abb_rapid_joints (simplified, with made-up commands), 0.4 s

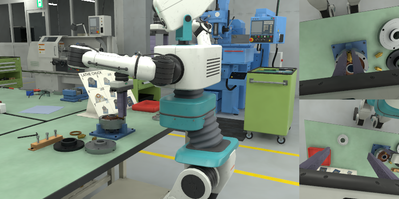R joints 144 55 -101 107 -49 112 -122, 325 -260 1172, 0 0 -100, 0 100 0, 128. L joints 100 24 -97 114 -83 84 -90, 361 49 905, 1 0 -100, -1 100 0, 17. Torso joints 323. Base. Camera -457 1191 1256, 49 -85 -20, -86 -50 0
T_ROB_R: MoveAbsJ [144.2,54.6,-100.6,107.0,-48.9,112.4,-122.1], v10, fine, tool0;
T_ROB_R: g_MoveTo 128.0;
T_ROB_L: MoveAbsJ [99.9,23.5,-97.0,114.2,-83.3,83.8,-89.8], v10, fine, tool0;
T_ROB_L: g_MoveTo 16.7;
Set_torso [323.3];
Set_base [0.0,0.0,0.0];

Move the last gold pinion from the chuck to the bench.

T_ROB_R: MoveAbsJ [144.2,54.5,-100.6,106.9,-48.9,112.4,-122.1], v10, fine, tool0;
T_ROB_L: MoveAbsJ [102.5,23.2,-95.9,105.5,-80.8,85.9,-98.1], v150, fine, tool0;
T_ROB_L: g_MoveTo 0.0;
Set_base [-0.1,0.0,0.0];
